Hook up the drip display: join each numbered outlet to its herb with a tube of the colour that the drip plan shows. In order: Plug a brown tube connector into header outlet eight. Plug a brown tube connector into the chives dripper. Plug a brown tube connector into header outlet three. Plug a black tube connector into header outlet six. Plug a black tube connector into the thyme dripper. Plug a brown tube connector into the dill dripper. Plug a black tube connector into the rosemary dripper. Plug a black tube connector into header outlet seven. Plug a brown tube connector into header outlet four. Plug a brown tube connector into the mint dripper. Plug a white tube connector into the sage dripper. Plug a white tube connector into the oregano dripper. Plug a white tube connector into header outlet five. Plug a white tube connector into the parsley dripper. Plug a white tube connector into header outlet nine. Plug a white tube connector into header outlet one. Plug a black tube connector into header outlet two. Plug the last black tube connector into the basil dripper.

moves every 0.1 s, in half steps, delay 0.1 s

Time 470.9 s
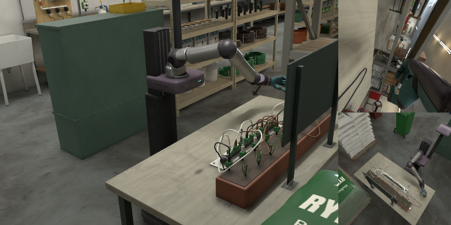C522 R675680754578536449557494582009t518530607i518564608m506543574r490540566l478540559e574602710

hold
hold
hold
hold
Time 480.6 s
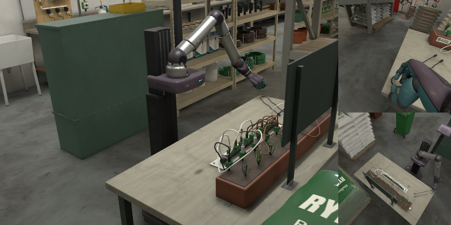C522 R648697822528591531574500433005t518532606i518561607m507543574r490540566l478540559e570575803

B499550500
B499555500
B500558501
R498498498 B499558501
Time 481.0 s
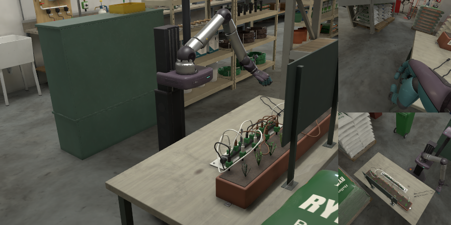C522 R662698839528591531574500433006t517532607i518562608m506543575r490540566l478540559e584575819

B499555500
B499550500
B500543500
B500535500
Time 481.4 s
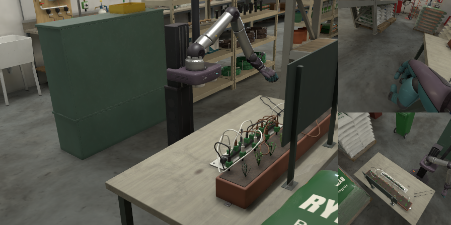C522 R677698856528591531574500433006t517532607i518562608m506543575r490540566l478540559e599575836

B500524500
B500512500
hold
hold
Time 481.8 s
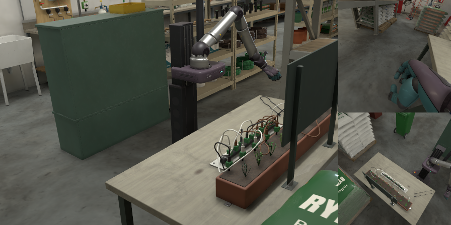C522 R683698862528591531574500433006t517532607i518562608m506543575r490540566l478540559e606575844

hold
hold
hold
hold
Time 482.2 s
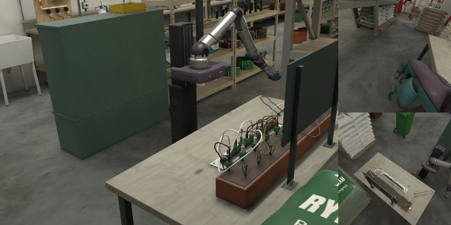C522 R683698862528591531574500433006t517532607i518562608m506543575r490540566l478540559e606575844

hold
R494486473504500500500
R493472445510500501500
R489458415522504502500
R486454403534506503500
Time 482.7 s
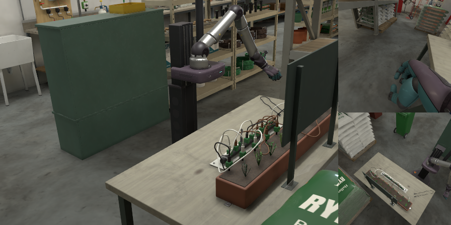C522 R682695857528590534574502433006t517532607i518562608m506543575r490540566l478540559e606573842

R486456406540514505500
R487462417544520506500
R488468429541526509500
R487474435537532511500
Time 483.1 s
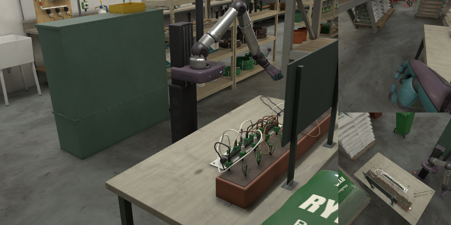C522 R681688843530581550568519429006t517532607i518562608m506543575r490540566l478540559e607565822

R489478439533534515500
R489482441531536517500
R489484439528538520500
R487486437526538522500
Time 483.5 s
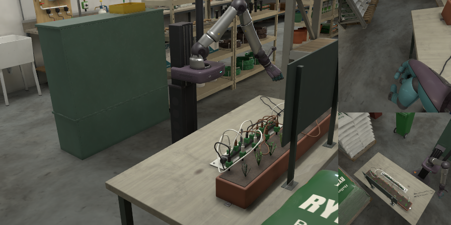C522 R679685834534573559552538423006t517532607i518562608m506543575r490540566l478540559e605561810

R487488437524538524500
R489490435524538524500
R491490433520538526500
R492490431518538526500
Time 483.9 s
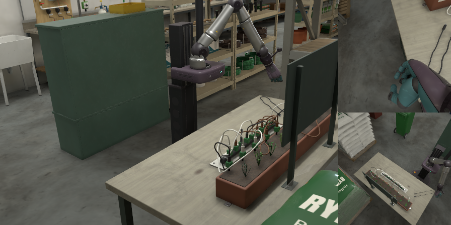C522 R678683823538570561528554421006t517532607i518562608m506543575r490540566l478540559e601558818

R488492427514538529500
R488496425509540531500
R488496423505540533500
R488498425501540532500
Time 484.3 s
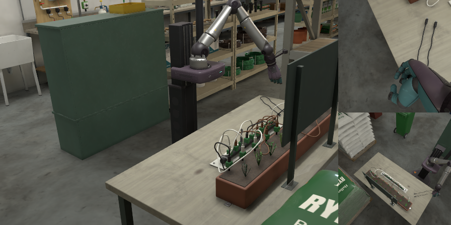C522 R676682810539572558498563423006t517532607i518562608m506543575r490540566l478540559e602563833

R488496423497540532500
R488498423493540532500
R488498425489540531500
R488498427486538529500
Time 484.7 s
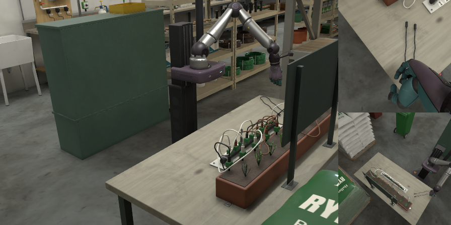C522 R675682797538580547469559425006t517532607i518562608m506543575r490540566l478540559e606570838

R490498429482538529500
R490498431480538526500
R490498433478538524500
R490498433474538522500
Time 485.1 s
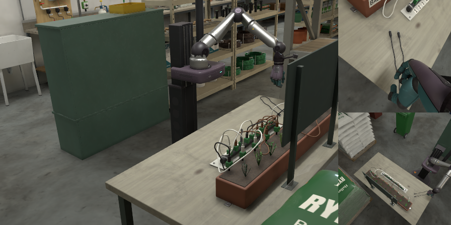C522 R673683787534588533448547428006t517532607i518562608m506543575r490540566l478540559e610577840

R491498435472538520500
R491498437470538518500
R491498439471538516500
R491498439469538513500
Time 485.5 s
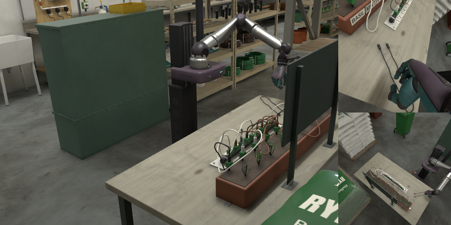C522 R671683774527596509427527437006t517532607i518562608m506543575r490540566l478540559e616589843

R491500441467538511500
R493504441467538511500
R493508443467538509500
R493516445467538507500
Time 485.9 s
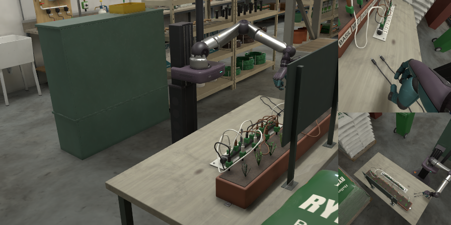C522 R670683765521597490415513449006t517532607i518562608m506543575r490540566l478540559e620597843

R491526445466538503500
R491538443468538503500
R491554439470534502500e529596466
R491570439476528500500
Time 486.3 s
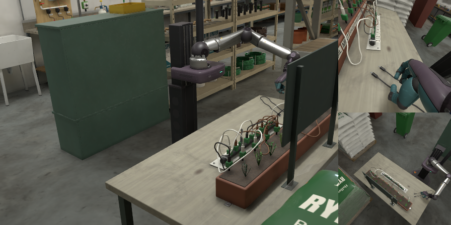C522 R669688755513594468405502468006t517532607i518562608m506543575r490540566l478540559e625610840

R491574443484518499500
R492566453
R493544469
hold
